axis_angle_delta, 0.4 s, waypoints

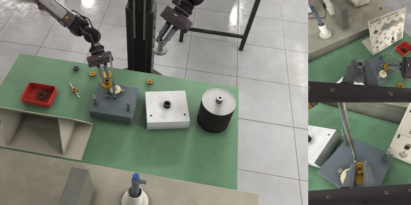R 463 -43 908, 63 44 -64, 57 -82 0, 13. L 480 200 1209, 62 -45 -64, -59 -81 0, 17. Base. Camera 1376 309 2025, -59 -8 -80, -18 98 4

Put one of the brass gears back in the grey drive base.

right position: 0.0 0.0 -0.9; rotation: 0.81 -0.56 -0.17 0.1; gripper: 0.0
left position: 0.0 0.0 0.0; rotation: -0.69 -0.04 0.72 0.6; gripper: 0.0
base: 0.0 0.0 0.0
